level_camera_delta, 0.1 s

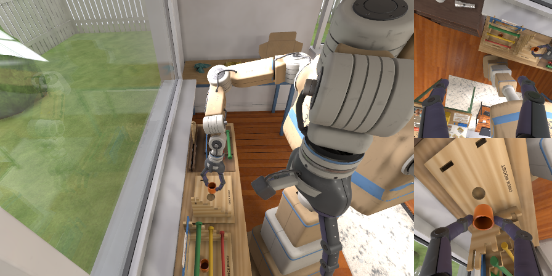R -11 797 567, -13 97 -22, 86 -1 -51, 33, tips 0 -25 146, 0 25 147. L 130 338 167, 0 100 0, -30 0 95, 126, tips 0 75 146, 0 -74 147. Base. Camera 1800, -3 67 75, 100 4 0

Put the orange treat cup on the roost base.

R492541515500500500485t500513496i500481494 L500500500500500500500 B500500500
